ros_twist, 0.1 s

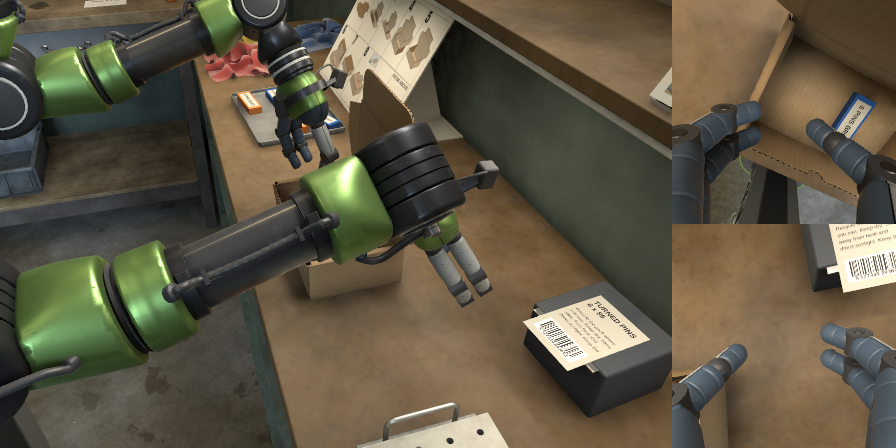R 523 -98 123, 50 6 -86, 0 -100 -8, 60, tips 0 -39 145, 12 37 146, -12 38 146. L 426 196 112, 11 8 -99, 37 -93 -3, 36, tips 0 27 145, 12 -26 146, -12 -26 147. Base. Camera 247 -534 554, 23 77 -60, 96 -29 0

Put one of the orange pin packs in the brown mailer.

right_twist: {linear: {x: 0.000, y: 0.000, z: 0.000}, angular: {x: 0.00, y: 0.00, z: 0.00}}
right_gripper: {position: 0.060}
right_thumb: {thumb_x: 0.000, thumb_y: 0.000, thumb_z: 0.000}
right_index: {index_x: 0.000, index_y: 0.000, index_z: 0.000}
right_middle: {middle_x: 0.000, middle_y: 0.000, middle_z: 0.000}
left_twist: {linear: {x: 0.020, y: 0.173, z: 0.001}, angular: {x: -0.01, y: 0.00, z: 0.69}}
left_gripper: {position: 0.035}
left_thumb: {thumb_x: 0.000, thumb_y: 0.000, thumb_z: 0.000}
left_index: {index_x: 0.000, index_y: 0.000, index_z: 0.000}
left_middle: {middle_x: 0.000, middle_y: 0.000, middle_z: 0.000}
cmd_vel: {linear: {x: 0.000, y: 0.000}, angular: {z: 0.00}}
